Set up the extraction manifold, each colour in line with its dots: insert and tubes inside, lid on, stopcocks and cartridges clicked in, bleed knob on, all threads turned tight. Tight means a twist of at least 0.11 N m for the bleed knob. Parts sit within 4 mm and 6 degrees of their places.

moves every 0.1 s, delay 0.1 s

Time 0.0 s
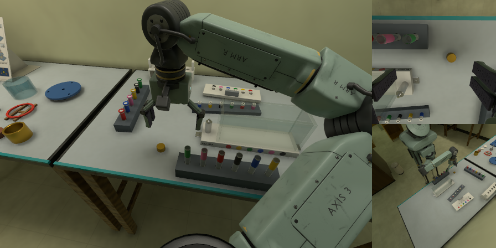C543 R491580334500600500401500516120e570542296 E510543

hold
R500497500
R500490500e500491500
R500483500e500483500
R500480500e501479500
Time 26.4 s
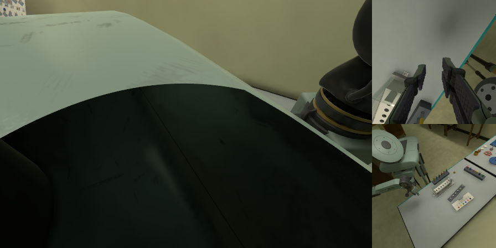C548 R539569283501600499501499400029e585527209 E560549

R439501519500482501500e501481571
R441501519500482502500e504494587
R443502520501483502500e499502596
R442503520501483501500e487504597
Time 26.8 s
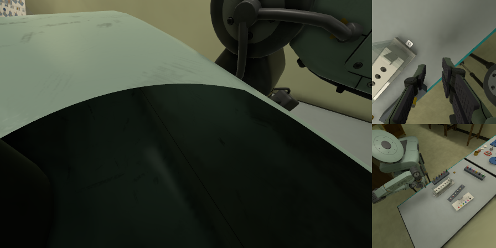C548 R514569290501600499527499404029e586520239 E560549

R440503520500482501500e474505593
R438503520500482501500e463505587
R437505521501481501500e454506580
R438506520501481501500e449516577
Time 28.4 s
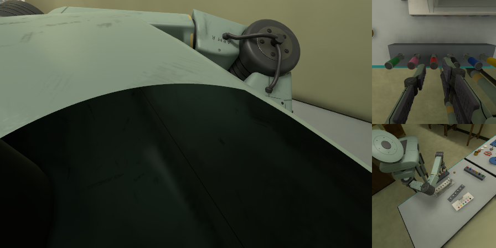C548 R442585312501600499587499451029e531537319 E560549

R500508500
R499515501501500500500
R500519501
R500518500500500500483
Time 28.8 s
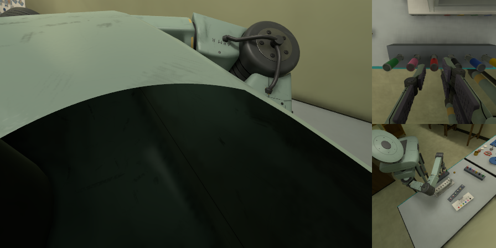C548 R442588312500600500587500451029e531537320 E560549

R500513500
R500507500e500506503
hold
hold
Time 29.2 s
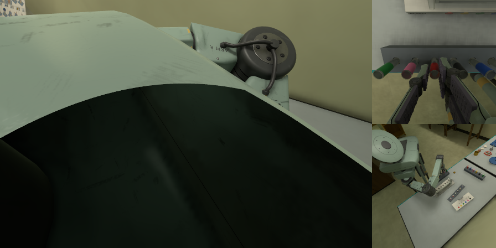C548 R442593312500600500587500451015e531540321 E560549

hold
R499492500500501500500
R499482500500502500500
R499473500
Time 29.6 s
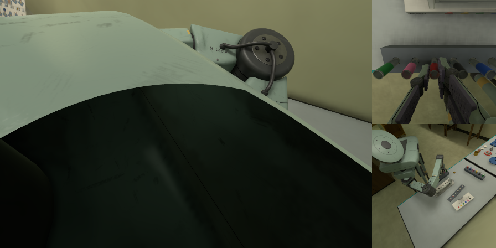C548 R441593312500600500587500451014e531540321 E560549

R500467500500499500500
R503464502500494500500
R507460505500489500500e502493496
R516459511500482500500e507498497
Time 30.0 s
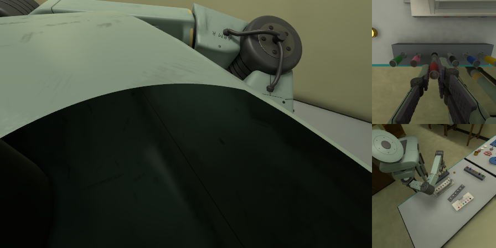C548 R442580312500600500588500452014e530535318 E560549

R524460516500478500500e512502498
R531462521500473500500
R534466525500470500500
R536471529500468499500
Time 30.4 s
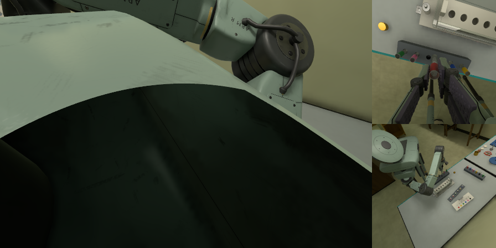C548 R450563318499600500598501481014e535535317 E560549

R535477530500467499500e520497492
R530487529500468499500e520491488
R524495528501470500500e517493490
R516507526501472500500e510505499
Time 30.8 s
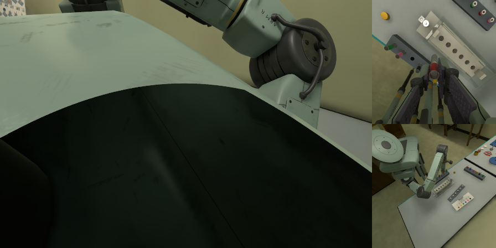C548 R464553330500600499597501526014e542534315 E560549

R508518521501475500500e506512504
R503528514500480499500e508509501
R500533508500486499500e509507500
R496534504500492500500
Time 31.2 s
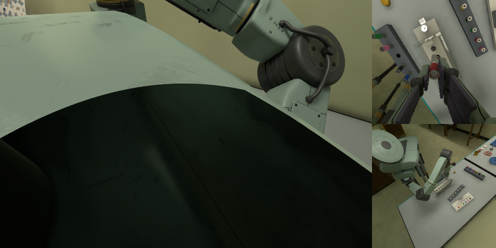C548 R469559339500600500581501558014e546537315 E560549

R494530503501496500500
R495519501501498500500
R498506500
hold
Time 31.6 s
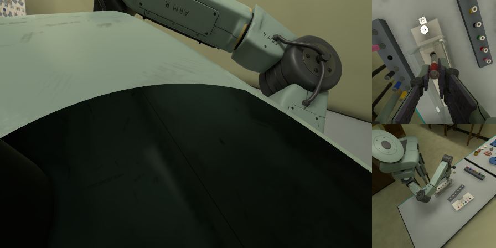C548 R467571340500600500576500565014e548541316 E560549

hold
R499504500
R498509499499499501500
R498517499
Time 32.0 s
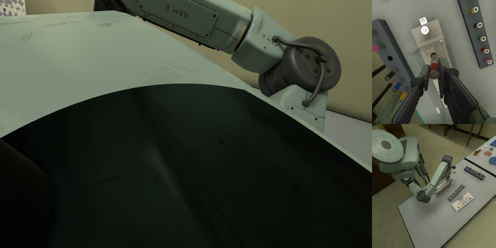C548 R467572340500600500576500565014e548542316 E560549

R499524500
R500528500
R500527499
R500521500
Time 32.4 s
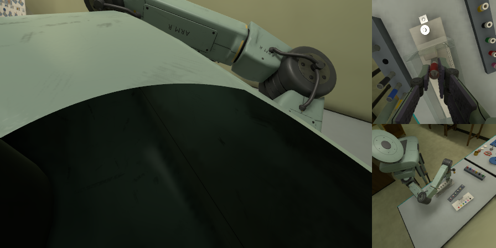C548 R466582340499600499575501566014e550546317 E560549

R500512500500500500506
R500506500
hold
hold
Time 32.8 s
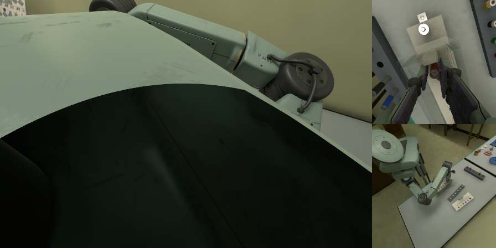C548 R466587340499600499575501566020e551549318 E560549

R500500500
hold
hold
hold
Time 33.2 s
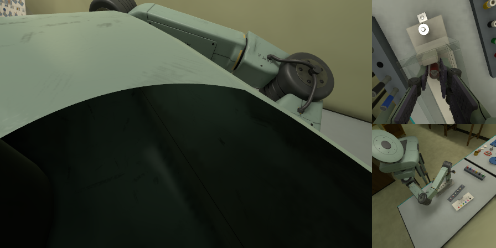C548 R466587340499600499575501566020e551549318 E560549

hold
hold
hold
hold
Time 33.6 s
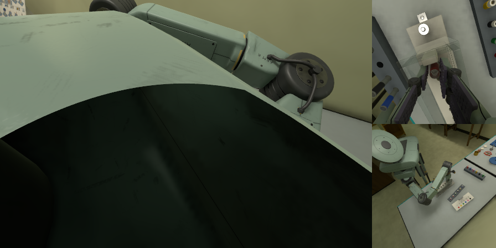C548 R466587340499600499575501566020e551549318 E560549

hold
hold
hold
hold
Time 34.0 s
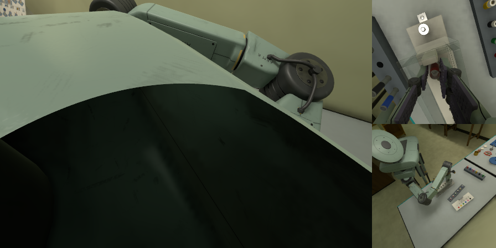C548 R466587340499600499575501566020e551549318 E560549

hold
hold
hold
hold
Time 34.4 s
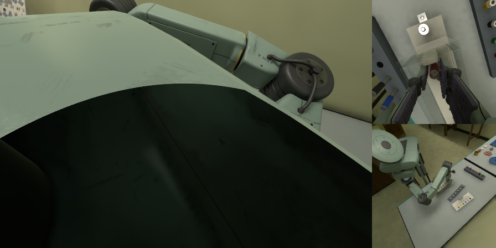C548 R466587340499600499575501566020e551549318 E560549

R500489501
R500477501
R500470499500499500500e494488498
R499470496500497499500e493490499
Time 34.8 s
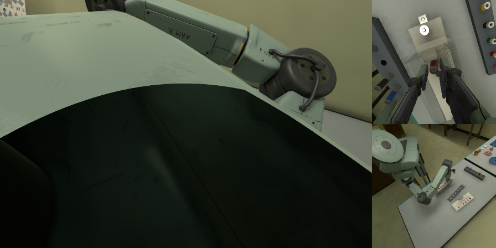C548 R466581340499600499575501566020e550547318 E560549

R496475488500492500500e493490499
R492482478500487500508e494492499
R488492469500483500500e493496501
R485500464500480500500e490500504
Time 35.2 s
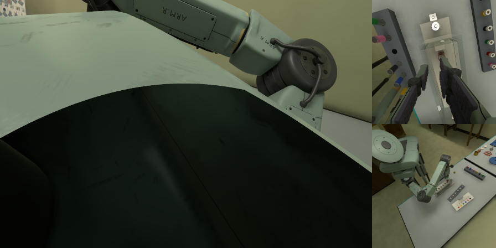C548 R464571334499600500566501576022e547543317 E560549

R482509462500479500500e488505507
R481515460500477500500e487505507
R481521462500478500500e489498503
R483523465499479500500e490497502
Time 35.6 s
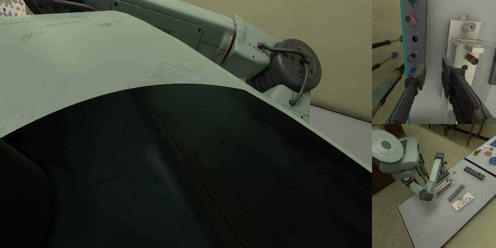C548 R457576318500600500539500592028e543544319 E560549

R485523471499482500500
R488519478499486500500
R494511488500492500500
R498504495
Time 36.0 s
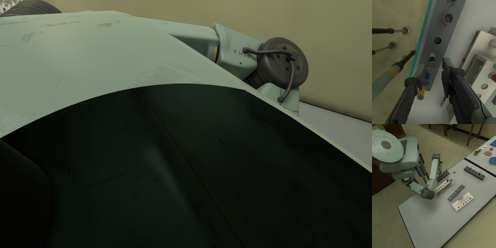C548 R451584306500600500516500599028e538544321 E560549

hold
hold
hold
hold
R500508501
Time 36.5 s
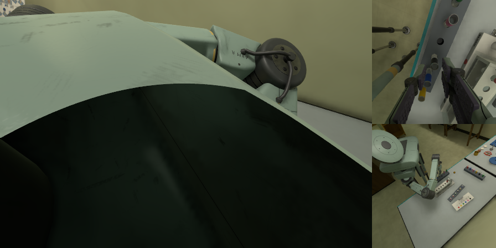C548 R451584306500600500516500599028e538544321 E560549

R500516501
R501520500
R501519500499500500484
R500513500
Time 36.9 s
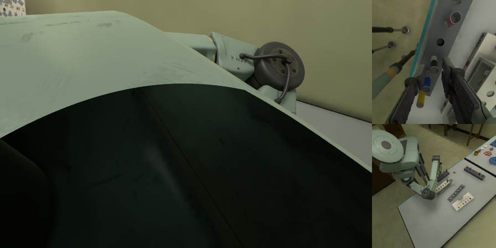C548 R451590306500600500516500599028e539546322 E560549

R500507500
hold
hold
R499492500
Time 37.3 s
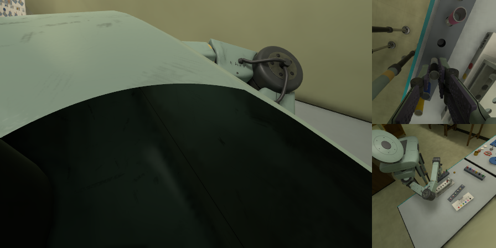C548 R451593307500600499516501599014e539548322 E560549

R499482500
R499472500500499500500
R500467501501498500500
R503462502e498486495
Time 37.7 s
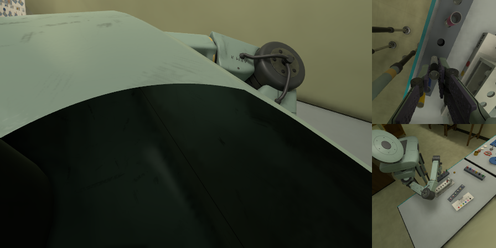C548 R451585307500600499515501599014e538543321 E560549

R509460504500499500500e502487494
R519459508e511489492
R530459512500498500500e520492490
R542462515e531491484
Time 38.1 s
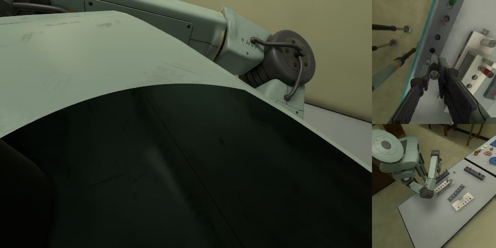C548 R455571308500600500514500599014e540540318 E560549

R550465517e540487476
R556471517500499499500e543492474
R558478516e544494470
R558488515e545495466
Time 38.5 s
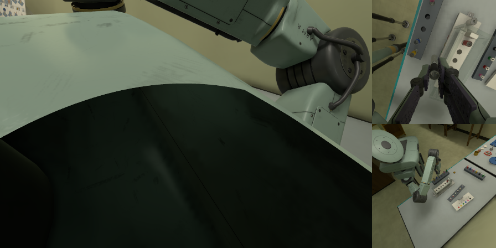C548 R477555316499600500511500599014e560536307 E560549

R554497512e542497465
R546508507e537502468
R536517503e532503469
R522526501500501499500e524506478
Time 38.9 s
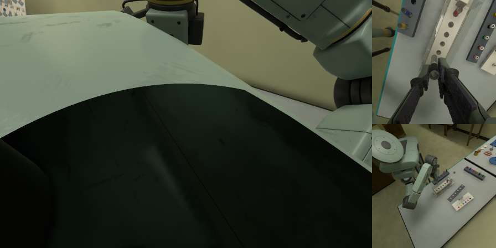C548 R496554320499600500511500599014e572536297 E560549

R510532500500502500500e516511489
R504533499500503500500e512515496
R505530497500503500500
R504518497
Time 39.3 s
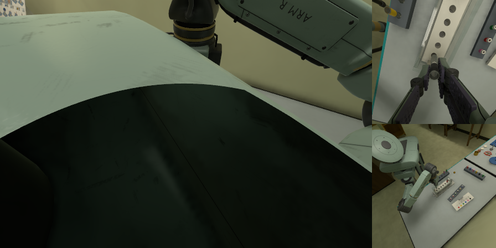C548 R503566320500600500514500599014e581540291 E560549

R502507499
hold
hold
R500504500
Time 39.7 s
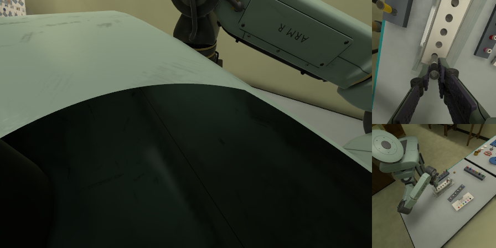C548 R504571319500600500515500599014e583543290 E560549

R499510501
R499518501e503500495
R500525500e505496490
R501528500e506499491
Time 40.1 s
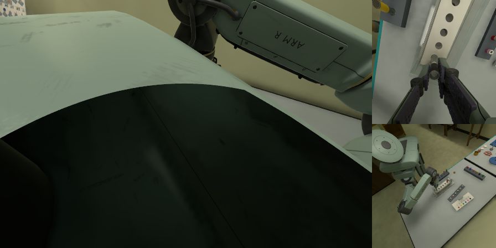C548 R503575320500600500515500599014e583543289 E560549

R501527500e505507497
R500521500
R500513500500500500506
R500505500
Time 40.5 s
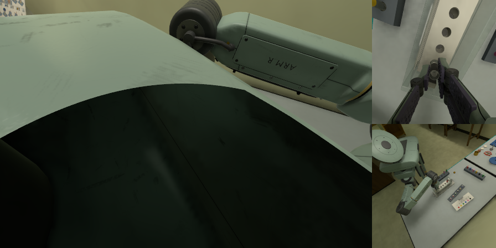C548 R503586320500600500515500599014e586545287 E560549

R500502500
hold
hold
hold
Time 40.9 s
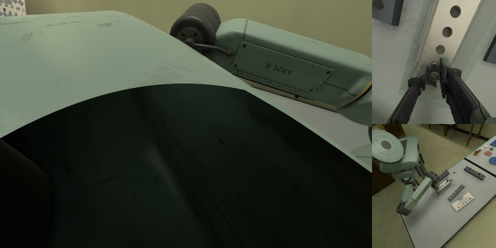C548 R504587320500600500515500599020e586546287 E560549

hold
hold
hold
hold
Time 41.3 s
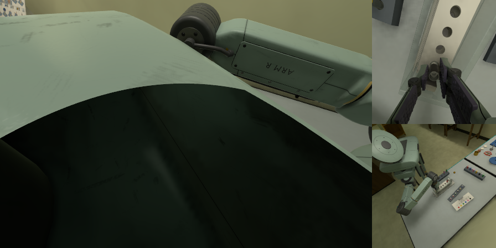C548 R504587320500600500515500599020e586546287 E560549

hold
hold
hold
hold
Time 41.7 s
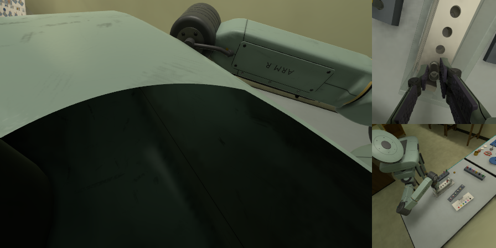C548 R504587320500600500515500599020e586546287 E560549

R500488501
R500477501
R499469500500501500500
R498469498
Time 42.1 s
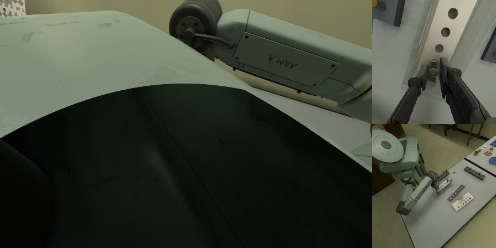C548 R504583320500600500515500599020e585543287 E560549

R491472494
R482480488500500500508
R473490481
R466499475
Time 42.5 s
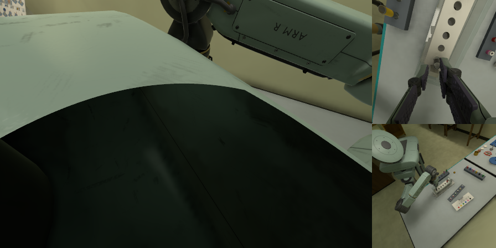C548 R499571316500600500516500599024e579535288 E560549

R462509472e479494520
R461516471e476501528
R461522472e473508534
R463524474e470510534
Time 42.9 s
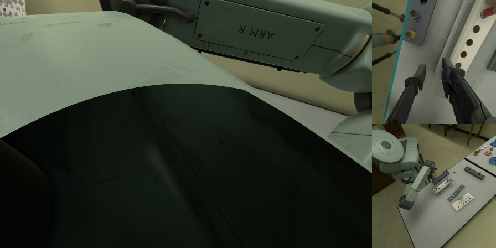C548 R485574306500600500516500599028e572533295 E560549

R468524477499501501500e471517534
R475521481e473514527
R486512490e486509515
hold
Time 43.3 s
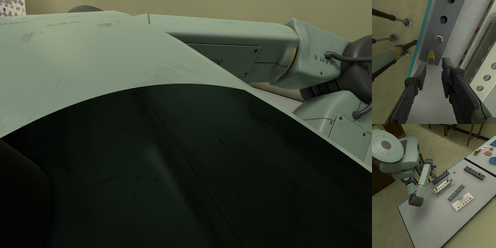C548 R472583296500600500517500599028e560537308 E560549

hold
hold
R500500500
R500501500
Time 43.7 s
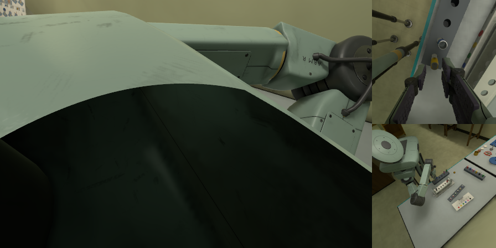C548 R471584296500600499517501599028e559538309 E560549

R500508500
R501515501
R501519501
R501518500500500499484
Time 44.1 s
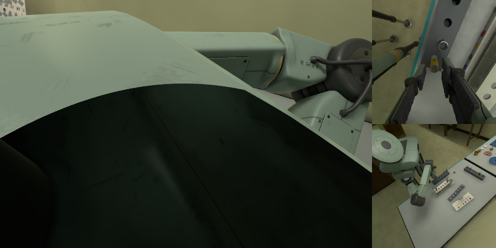C548 R471589296500600499517501599028e559539309 E560549

R500512500
R500506500
hold
R500501500
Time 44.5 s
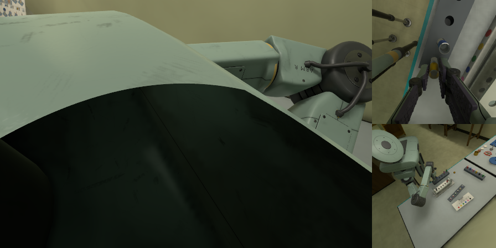C548 R471593296501600499517501599015e559541310 E560549

hold
hold
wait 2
R500491499
R500481499
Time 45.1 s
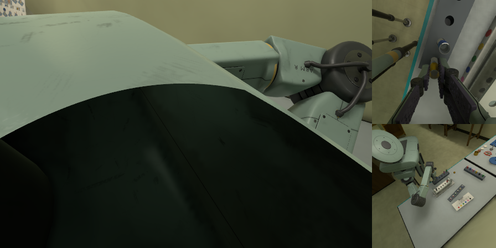C548 R471593296501600499517500599014e559541310 E560549

R500471499
R500467500500501501500
R501462505500503500500
R502459511500504500500
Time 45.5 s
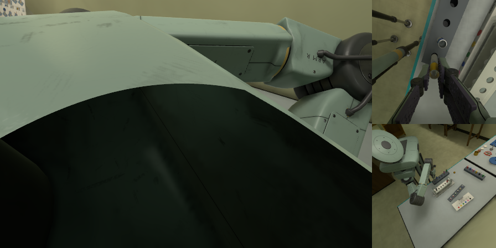C548 R471581296500600500518500598014e559537308 E560549

R504458520500506500500e498489494
R505458529500507500500
R506462537500508500500
R506466542500509499500
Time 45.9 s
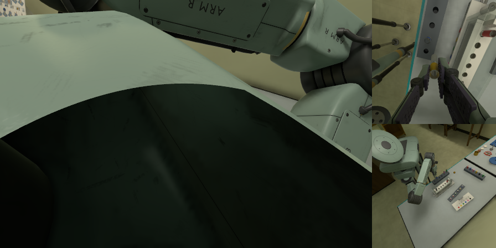C548 R472563305499600499526501596014e559532305 E560549

R506473544500510499500
R505479545501510500500
R505489544501510500500
R504500540501510499500
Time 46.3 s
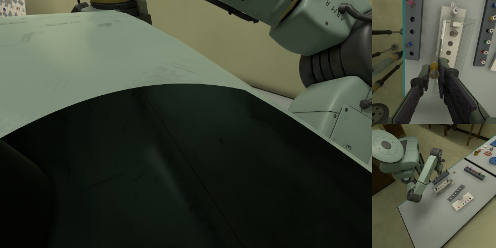C548 R475552323499600499539501592014e556528304 E560549

R501511533501509499500
R499520524501508500500
R499529514501507500500
R499535506501506500500e508515506
